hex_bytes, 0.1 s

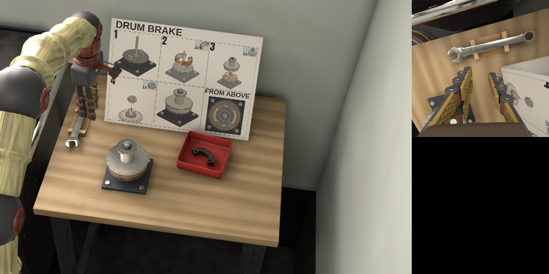R -223 1334 1261, -1 100 0, 32 0 95, 30. Base. Camera 1447, 5 75 66, 100 -7 0

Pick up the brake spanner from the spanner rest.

8408468427F67FD5A6C09800800800
